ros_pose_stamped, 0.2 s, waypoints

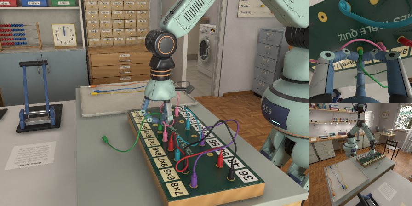R 556 61 72, 0 -1 -100, 71 70 0, 8, tips 0 -14 132, 11 7 131, -9 5 131. Base. Camera 768 777 436, -24 -90 -37, -96 26 0
pose: {position: {x: 0.5564, y: 0.0615, z: 0.0721}, orientation: {x: 0.386, y: 0.922, z: -0.002, w: 0.003}}
gripper: {position: 0.0085}
thumb: {thumb_x: 0.0000, thumb_y: -0.0137, thumb_z: 0.1317}
index: {index_x: 0.0108, index_y: 0.0067, index_z: 0.1313}
middle: {middle_x: -0.0089, middle_y: 0.0052, middle_z: 0.1309}
base: {forward: 0.0000, left: 0.0000, turn_left: 0.000}

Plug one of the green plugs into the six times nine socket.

pose: {position: {x: 0.5565, y: 0.0619, z: 0.0648}, orientation: {x: 0.386, y: 0.922, z: -0.002, w: 0.003}}
gripper: {position: 0.0006}
thumb: {thumb_x: 0.0000, thumb_y: 0.0038, thumb_z: 0.1192}
index: {index_x: -0.0102, index_y: -0.0058, index_z: 0.1113}
middle: {middle_x: 0.0121, middle_y: -0.0073, middle_z: 0.1109}
